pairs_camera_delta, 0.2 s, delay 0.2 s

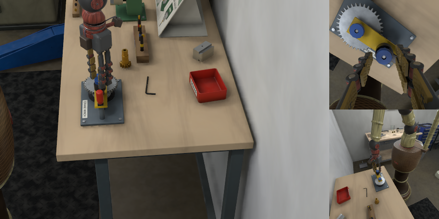R -202 -101 1689, -1 75 66, 70 48 -53, 45. Camera 1181, 1 -75 -66

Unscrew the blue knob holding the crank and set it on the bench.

position x=+0 y=+0 z=+1 rotation rx=+0.1 ry=+0.0 rz=+0.0 grip=-27
